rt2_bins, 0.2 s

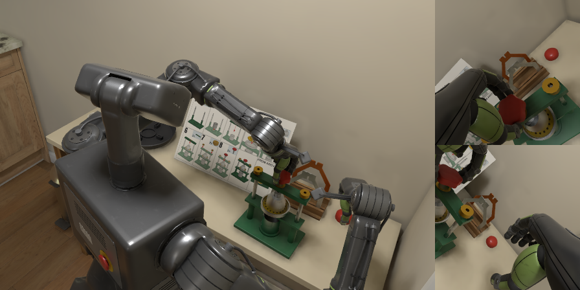R 498 -250 275, 21 5 -98, 80 56 20, 62, tips 15 8 124, 21 85 125, 4 85 125, -13 86 122, -28 88 109. L 485 -57 259, 0 0 -100, -100 -10 0, 45, tips 16 -16 125, 24 -76 125, 6 -76 125, -10 -41 58, -21 -40 53. Base. Camera -222 -473 977, 56 55 -62, 73 -68 7

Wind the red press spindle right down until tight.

0 128 128 128 128 128 128 90 128 128 128 128 128 128 128 128 128 128 128 128 128 128 128 128 128 128 129 129 48 174 128 128 128 128 128 128 128 128 128 128 128 128 128 127 127 128 128 128
